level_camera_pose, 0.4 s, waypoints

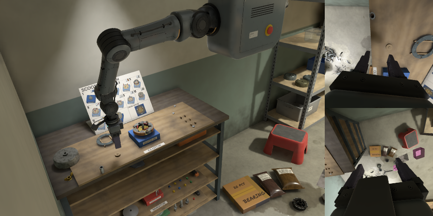R 498 539 1787, 0 100 0, 84 0 54, 94. L -282 767 1003, 0 100 0, -39 0 92, 51. Base. Camera 899, -3 50 86, 100 7 0
R625635697500600500584500554094 L430692501500600500461500592051 B500500500

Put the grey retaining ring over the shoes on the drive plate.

L421699516500600500449500586047
